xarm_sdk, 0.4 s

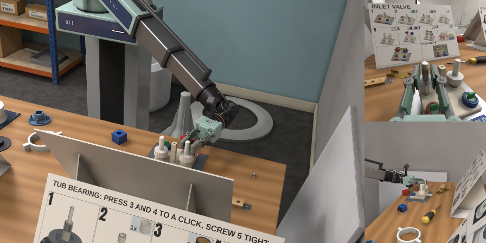R 606 555 80, 96 -27 0, -27 -96 0, 21. Base. Camera 1582 765 752, -83 -20 -51, -28 96 8
arm.set_servo_cartesian([606.1, 554.7, 80.1, 178.9, -89.8, -14.6])
arm.set_gripper_position(188)
base.move(0.0, 0.0, 0.0)

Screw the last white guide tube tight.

arm.set_servo_cartesian([607.3, 554.2, 81.4, 178.8, -80.4, -14.4])
arm.set_gripper_position(247)
base.move(0.0, -0.2, 0.0)
